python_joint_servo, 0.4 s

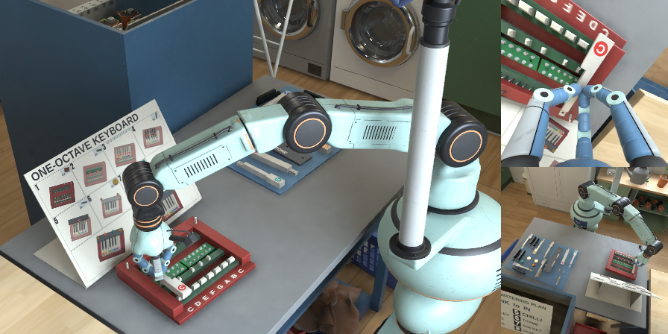R joints -62 69 40 -5 72 -29, 318 611 79, -1 -4 -100, -5 100 -4, 2, tips 0 -15 146, 5 2 146, -5 2 146. Torso joints 320. Base. Camera -576 1213 1140, 57 -57 -59, -70 -71 1
arm.servo_j([-1.089, 1.197, 0.703, -0.080, 1.253, -0.505])
arm.gripper.move(0.002)
arm.move_thumb(0.000, -0.015, 0.146)
arm.move_index(0.005, 0.002, 0.146)
arm.move_middle(-0.005, 0.002, 0.146)
torso.move(0.320)
base.move(0.000, 0.000, 0.000)

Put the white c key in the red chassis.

arm.servo_j([-1.087, 1.195, 0.714, -0.079, 1.240, -0.508])
arm.gripper.move(0.001)
arm.move_thumb(0.000, -0.004, 0.141)
arm.move_index(-0.010, -0.006, 0.136)
arm.move_middle(0.009, -0.005, 0.136)
